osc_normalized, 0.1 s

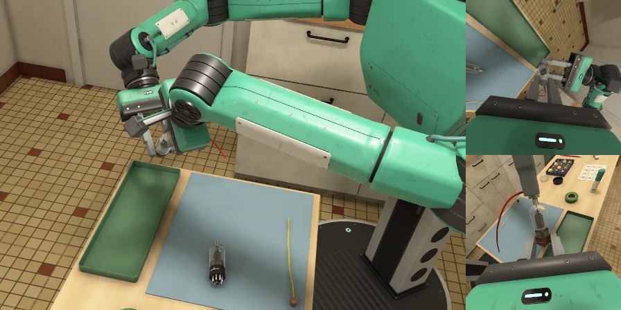R 682 -45 149, 0 82 -57, 100 -1 -1, 29. L 681 10 222, 0 -58 -81, 0 -81 58, 17. Camera 916 653 755, -38 -67 -64, -90 43 8

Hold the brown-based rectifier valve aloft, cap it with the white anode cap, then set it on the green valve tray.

[0.000, 0.000, 0.000, 0.000, 0.000, 0.000, 1.00, 0.001, -0.012, -0.018, 0.000, 0.000, 0.000, 1.00]
